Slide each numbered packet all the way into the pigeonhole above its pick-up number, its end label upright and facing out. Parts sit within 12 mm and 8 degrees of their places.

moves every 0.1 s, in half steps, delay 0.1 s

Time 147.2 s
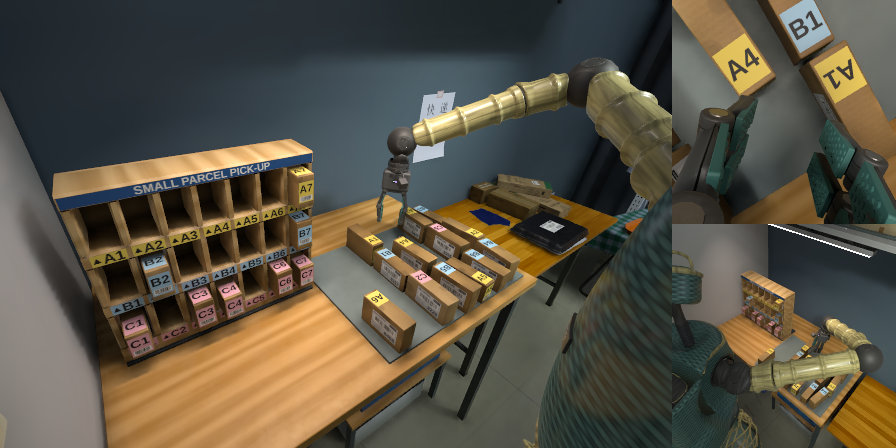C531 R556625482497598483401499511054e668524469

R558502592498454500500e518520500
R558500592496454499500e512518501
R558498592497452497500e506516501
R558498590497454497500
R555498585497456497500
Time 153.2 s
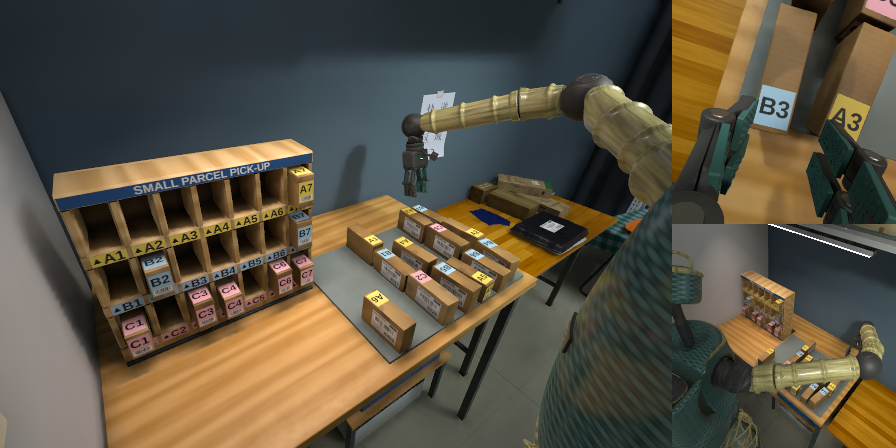C531 R584625528515596479420499440056e667531471

R505498505502498499500
hold
hold
R500516498
R500536498
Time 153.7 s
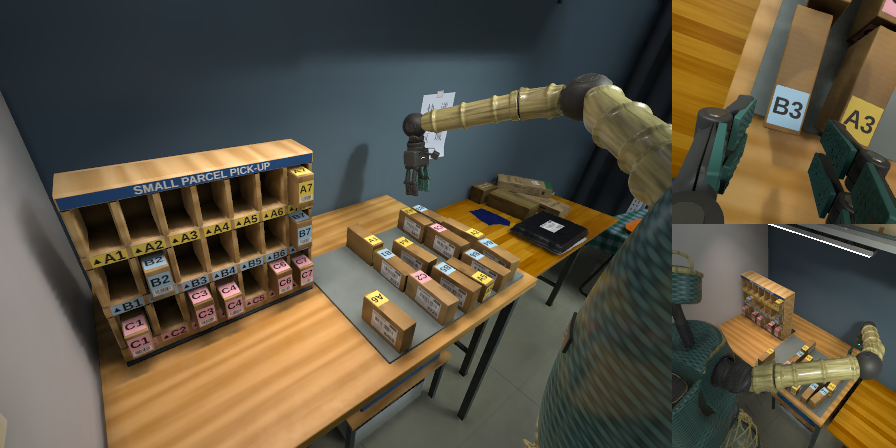C531 R585625529516597480421500439056e667532471

R500552500
R500560500500500502500e490526506
R500562498e490528506
R501562496e482524508
R499554498e485518504
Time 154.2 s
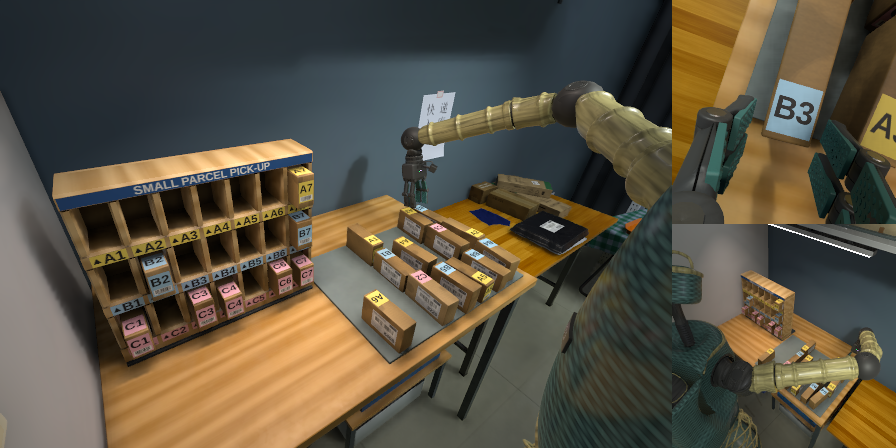C531 R586641529516597479421500439056e663537473

R499544498e486518505
R499524498e491512504
Re498504501
hold
R500496498500500500482
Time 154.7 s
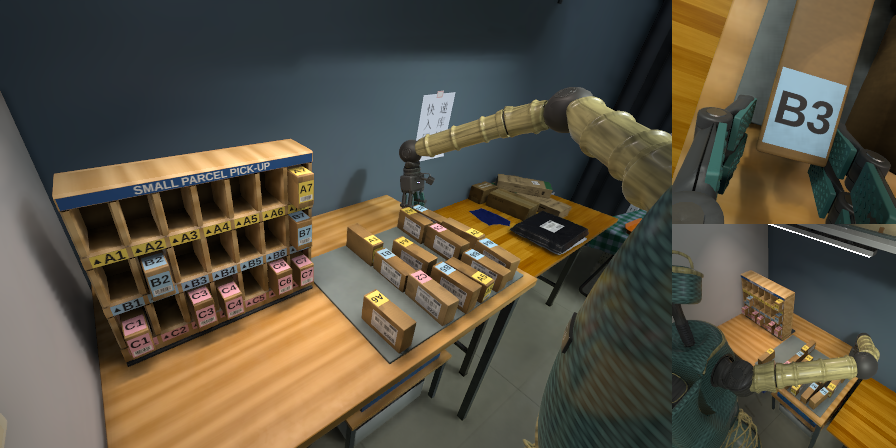C531 R586649529516597479421500439056e661540473

hold
hold
hold
hold
hold
R499476498
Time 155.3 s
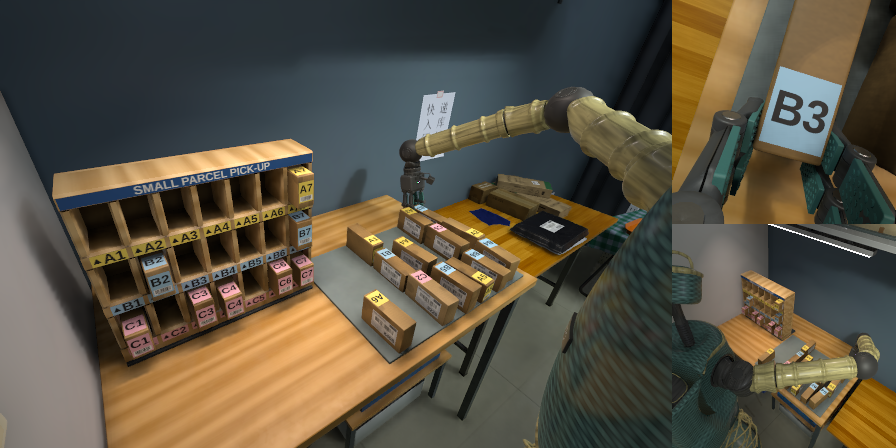C531 R586649529516597479421500439042e661540473

R499450498
R500424498
R499410498e522474493
R494416490500504498500e522478493
R488434481500510498500
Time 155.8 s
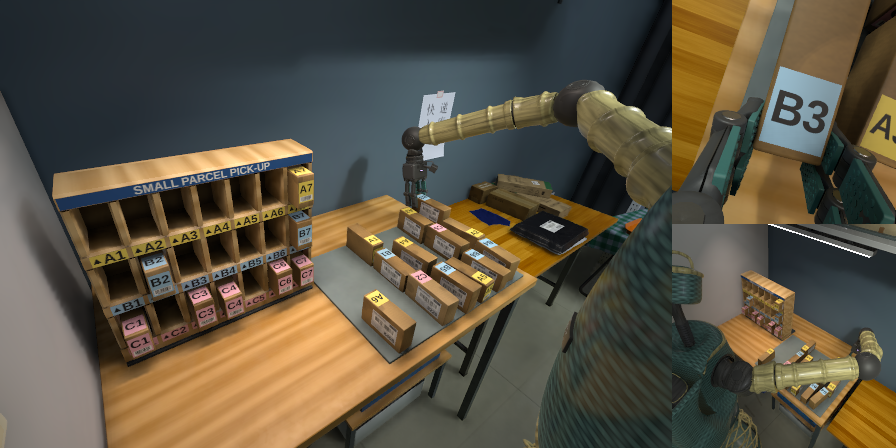C531 R586632529515597480421500439042e667533471

R480454462500520500500
R470468443500528500500
R462474427502536500500
R454474417502542500500
R450474408501546502500e522492493
